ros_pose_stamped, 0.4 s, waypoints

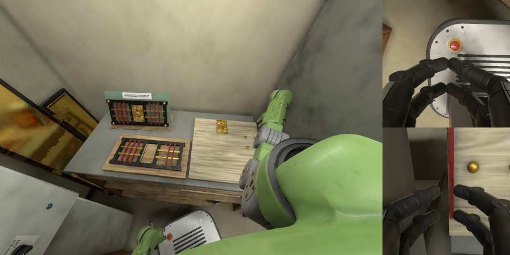R 410 -672 841, -4 -7 -100, 48 87 -8, 15, tips 19 -15 146, 18 17 147, -18 16 147, -18 -17 146. L 159 157 492, 0 0 -100, 0 -100 0, 0, tips 18 9 146, 18 -4 146, -18 -6 146, -18 7 146. Base. Head -22 50. Camera 103 -30 1498, 59 -24 -77, -38 -92 0
right_pose: {position: {x: 0.4099, y: -0.6723, z: 0.8411}, orientation: {x: -0.248, y: -0.968, z: 0.038, w: 0.012}}
right_gripper: {position: 0.0150}
right_thumb: {thumb_x: 0.0186, thumb_y: -0.0145, thumb_z: 0.1461}
right_index: {index_x: 0.0184, index_y: 0.0165, index_z: 0.1466}
right_middle: {middle_x: -0.0184, middle_y: 0.0164, middle_z: 0.1465}
right_ring: {ring_x: -0.0184, ring_y: -0.0167, ring_z: 0.1464}
left_pose: {position: {x: 0.1587, y: 0.1570, z: 0.4918}, orientation: {x: -1.000, y: 0.000, z: 0.001, w: 0.000}}
left_gripper: {position: 0.0000}
left_thumb: {thumb_x: 0.0184, thumb_y: 0.0086, thumb_z: 0.1459}
left_index: {index_x: 0.0184, index_y: -0.0044, index_z: 0.1463}
left_middle: {middle_x: -0.0184, middle_y: -0.0064, middle_z: 0.1460}
left_ring: {ring_x: -0.0184, ring_y: 0.0067, ring_z: 0.1460}
base: {forward: 0.0000, left: 0.0000, turn_left: 0.000}
head: {pan: -0.391, tilt: 0.879}

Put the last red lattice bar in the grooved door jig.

right_pose: {position: {x: 0.4128, y: -0.6741, z: 0.8371}, orientation: {x: -0.247, y: -0.968, z: 0.039, w: 0.010}}
right_gripper: {position: 0.0181}
right_thumb: {thumb_x: 0.0186, thumb_y: -0.0175, thumb_z: 0.1471}
right_index: {index_x: 0.0184, index_y: 0.0162, index_z: 0.1467}
right_middle: {middle_x: -0.0184, middle_y: 0.0165, middle_z: 0.1465}
right_ring: {ring_x: -0.0184, ring_y: -0.0163, ring_z: 0.1459}
left_pose: {position: {x: 0.1587, y: 0.1565, z: 0.4921}, orientation: {x: -1.000, y: 0.000, z: 0.001, w: 0.001}}
left_thumb: {thumb_x: 0.0184, thumb_y: 0.0057, thumb_z: 0.1446}
left_index: {index_x: 0.0184, index_y: -0.0007, index_z: 0.1448}
left_middle: {middle_x: -0.0184, middle_y: -0.0028, middle_z: 0.1445}
left_ring: {ring_x: -0.0184, ring_y: 0.0034, ring_z: 0.1441}
base: {forward: 0.0000, left: -0.0001, turn_left: -0.001}
